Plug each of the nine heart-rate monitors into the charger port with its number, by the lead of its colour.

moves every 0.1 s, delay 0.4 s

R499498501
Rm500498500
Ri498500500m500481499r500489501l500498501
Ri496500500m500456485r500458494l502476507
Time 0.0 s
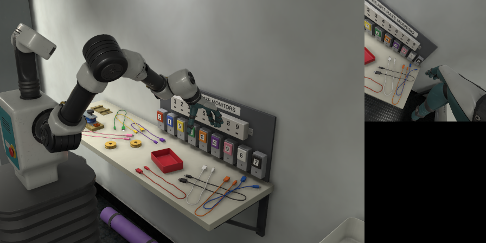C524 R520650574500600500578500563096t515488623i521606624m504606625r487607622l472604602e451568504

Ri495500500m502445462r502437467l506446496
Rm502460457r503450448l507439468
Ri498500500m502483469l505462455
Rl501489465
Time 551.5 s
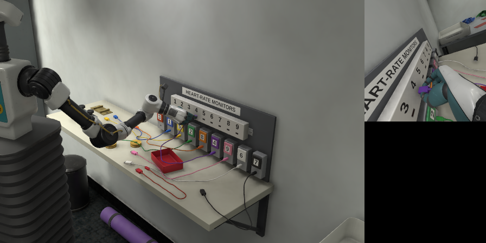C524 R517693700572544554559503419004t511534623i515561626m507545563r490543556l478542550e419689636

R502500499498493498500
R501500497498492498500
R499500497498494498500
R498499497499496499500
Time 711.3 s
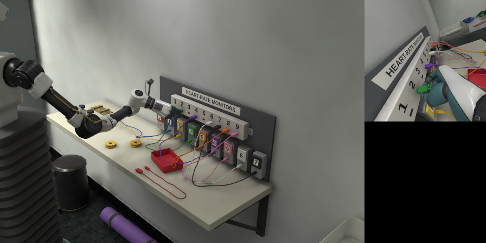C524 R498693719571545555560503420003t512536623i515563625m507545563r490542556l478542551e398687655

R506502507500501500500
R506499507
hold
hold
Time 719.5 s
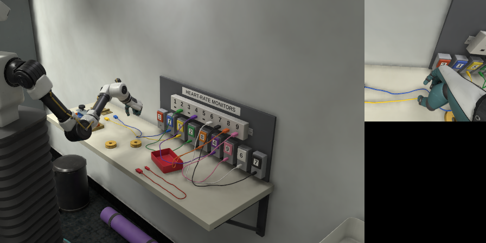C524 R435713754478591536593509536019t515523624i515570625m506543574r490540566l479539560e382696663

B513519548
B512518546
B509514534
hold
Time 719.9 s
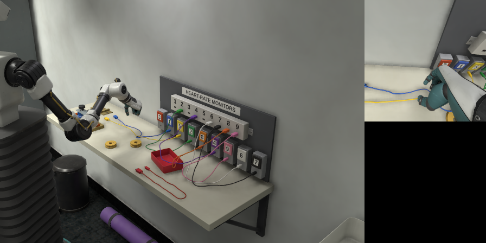C524 R433713756477591536592509537019t515523624i515570625m506543574r490540566l479539560e381696665

hold
hold
hold
hold
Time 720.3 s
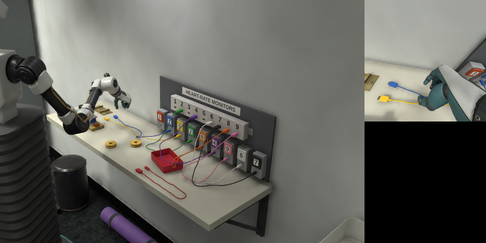C524 R414713781473591532587509548019t515523624i515570625m506543574r490540566l479539560e375696683

hold
hold
hold
hold
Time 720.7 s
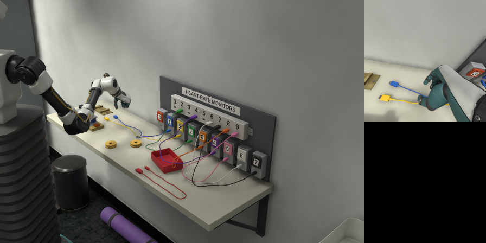C524 R415713779473591532587509549019t515523624i515570625m506543574r490540566l479539560e376696682

R498498511503496499500
R495498526507492498500
R492500542510489498500
R492504549511489497500
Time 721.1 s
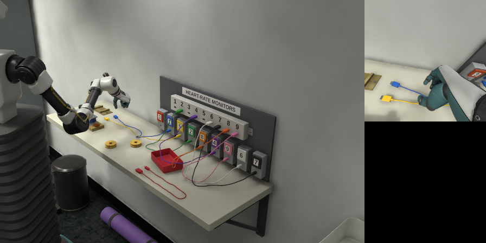C524 R414713781473591532587509549019t515523624i515570625m506543574r490540566l479539560e375696683

R490515548509491499500
R489525542506494501500
R491528529502497503500
R493523517
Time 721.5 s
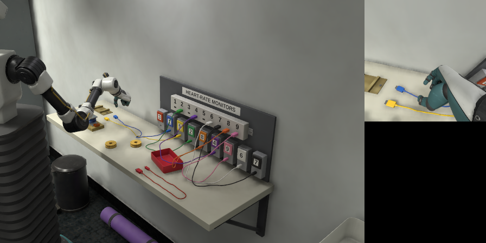C524 R413713790471589536582503557019t515523624i515570625m506543574r490540566l479539560e373695688

R496514507500500502500
hold
R499498499
hold
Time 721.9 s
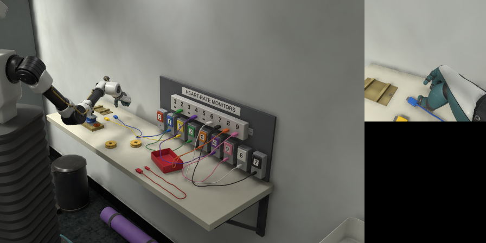C524 R409722807467585541576499565019t515523624i515570625m506543574r490540566l479539560e368692700

hold
R488502495
R477507490500501500500
R468511484
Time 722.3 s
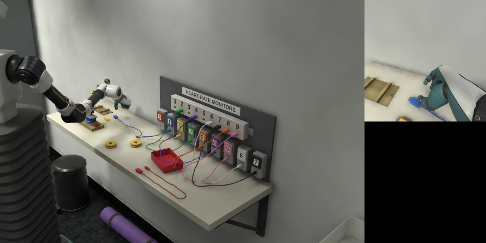C524 R409726809465585541576500565019t515523624i515570625m506543574r490540566l479539560e367691702

R467510483500501499500
R467512484
R470514486500501500500
R480516491
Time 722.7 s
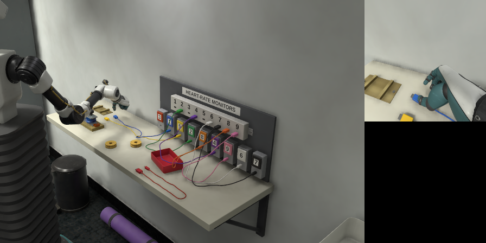C524 R405728807465585541576500564019t515523624i515570625m506543574r490540566l479539560e364694700

R490517495
R497516499
R499513499
R499507499
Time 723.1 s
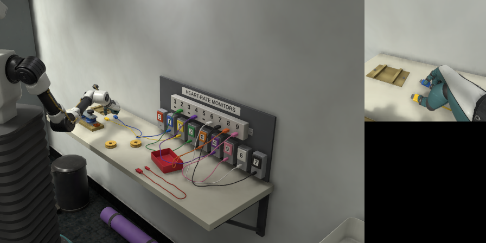C524 R392733801467585541577500563019t515523624i515570625m506543574r490540566l479539560e355700693

hold
hold
Rt500504500i500497500
R499499500
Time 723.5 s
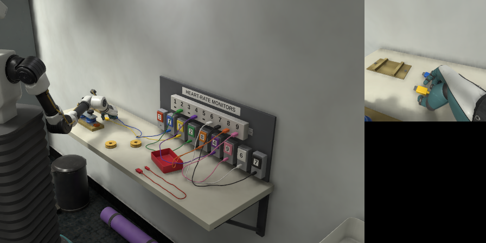C524 R390740800466585541578500563019t515523624i515570625m506543574r490540566l479539560e353701691

Rt500504500i500497500
Rt500504500i500497500
Ri500497500
Rt499504500i499497500
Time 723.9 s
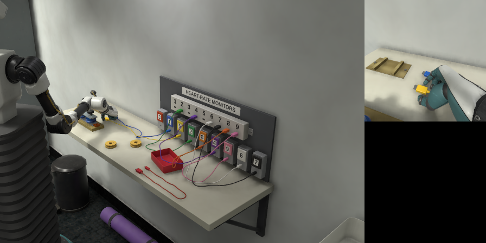C524 R390740800466585541578500563016t515525624i515569625m506543574r490540566l479539560e353701691

Rt499504500i499497500
Rt499504500i500496500
Rt499504500i500496500
Rt499502500i500498500
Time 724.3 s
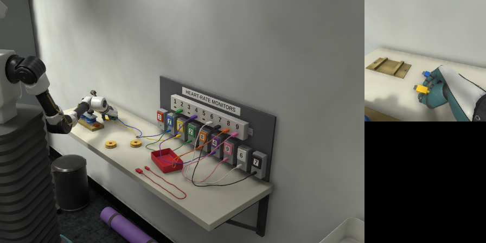C524 R390740800466585541578500563011t516529624i516566625m506543574r490540566l479539560e353701691

Rt501511497i502490497m500500499r500500499l500501499
Rt502523491i504478491m500500497r500500497l500500497
Rt502527489i504474489l501500497
Rt501518493i503482493m500500497r500500497l501501497
Rt501512496i499487495m500500497r500500497l501501497
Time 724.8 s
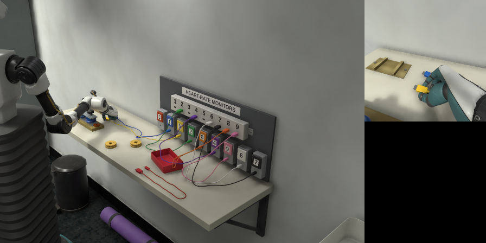C524 R390740800466585541578500563007t516531625i515563626m506543574r490540566l479539560e353701691

Rt503513496i495485494m500500497
Rt503512496i499486495m500500497r500500497l500500498
Rt503512496i501487496m500500497l500500498
Rm500500497r500501497l500500498
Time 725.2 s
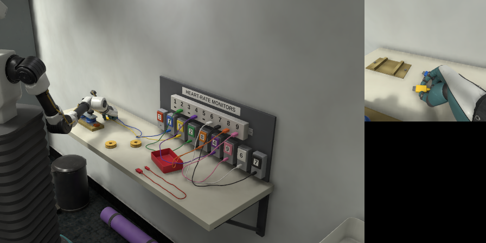C524 R390740800466585541578500563003t515535624i523562625m506543571r490540563l479539557e353701691

Rm500500497l500501498
hold
Rt501513496m500501498r500501498l500501499
hold
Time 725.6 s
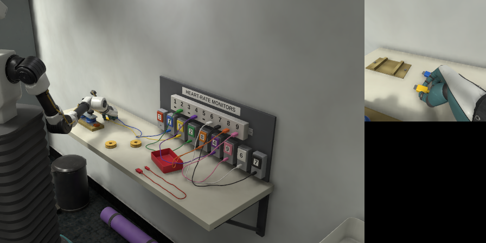C524 R390741800466585541578500563005t516533624i515562625m506543567r490540560l479540554e353701691

hold
R499486498502500500500m500501499r499502499l500501499
R500472497503499501500
R501458494505499501500
R500451491506498501500
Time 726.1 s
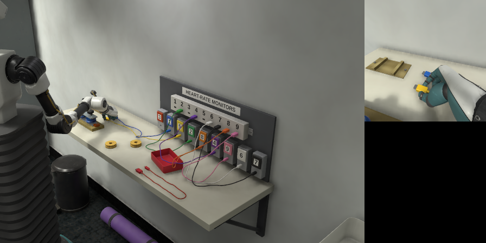C524 R390741800466585541578500563005t517533624i515562625m506544563r490541557l478541551e353701691

R500447486507498499500
R502446482507498497500t501516494i503484494
R502448476507499496500t501519493i504481493
R500451470506499496500t501522491i504478491
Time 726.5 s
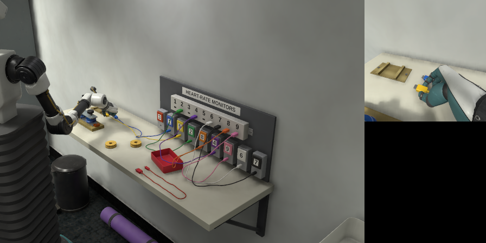C524 R390732799466583544577498564005t517533624i515562625m506545562r490543556l478542551e354702689

R496459463504499496500t502525490i504475489
R493467457501499496500t503527488i504472487
R491478451498500496500t503528487i506471486
R489486447495502497500
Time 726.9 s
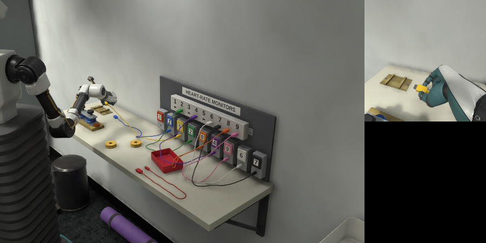C524 R391711793467579551576489565005t517534624i516562625m506545562r490543556l478542551e359703682

R490494447492504497500
R493498450491505497500
R496499460493505497500
R497497470495504497500
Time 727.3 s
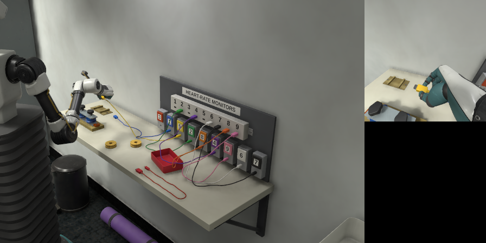C524 R389698776472580553574484565004t516534624i515562625m506545562r489543556l478542551e364703667

R498497485
R498499495498501499500t502521492i504477491
R499500501t501513496i503485495
Rt500511497i502487496
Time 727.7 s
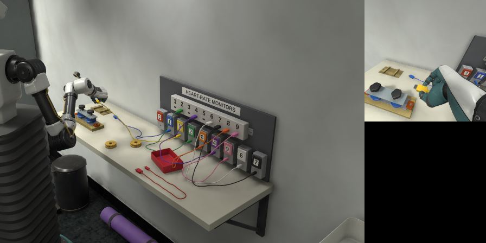C524 R387696756478586547578487561004t516535623i515562625m506545562r489543556l478542551e366702651

hold
hold
hold
R498499502
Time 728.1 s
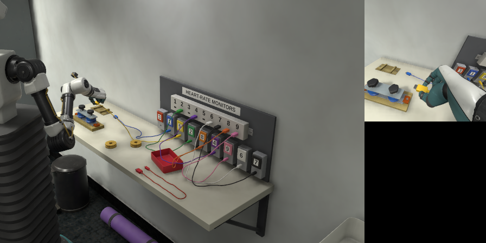C524 R387696752481587545579487560005t516534624i515562625m506545562r489543556l478542551e366702649

R498500502
hold
hold
hold
